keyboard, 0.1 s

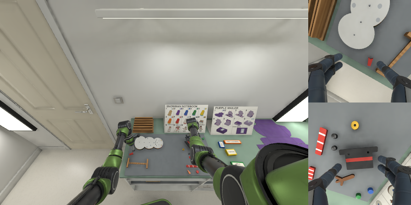R 343 937 468, 0 100 0, -50 0 87, 86, tips 0 -52 146, 12 51 147, -12 51 147. L -186 885 425, 1 99 15, 39 14 -91, 81, tips 0 50 145, 12 -48 147, -12 -48 147. Base. Camera 1849, 0 68 73, 100 0 0

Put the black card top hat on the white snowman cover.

R> f4
